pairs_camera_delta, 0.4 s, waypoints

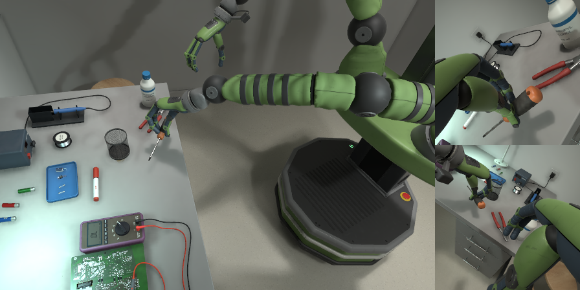R -33 -274 1099, -7 77 63, -88 26 -40, 82, tips 15 -9 144, 23 88 144, 6 89 144. L -171 -46 1014, -33 69 64, 92 39 5, 17, tips 15 -26 147, 23 -59 144, 6 -56 143. Camera 835, 8 -64 -76

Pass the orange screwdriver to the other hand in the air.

R: position x=-37 y=-6 z=-64 rotation rx=-20.1 ry=+4.4 rz=+2.5 grip=-19 thumb thumb_x=+0 thumb_y=+9 thumb_z=+0 index index_x=+0 index_y=-11 index_z=+0 middle middle_x=+0 middle_y=-11 middle_z=+0 | L: position x=+10 y=-48 z=-41 rotation rx=+20.1 ry=+0.0 rz=-0.8 grip=-15 thumb thumb_x=+3 thumb_y=-26 thumb_z=-2 index index_x=-2 index_y=+16 index_z=-7 middle middle_x=-1 middle_y=+7 middle_z=-3
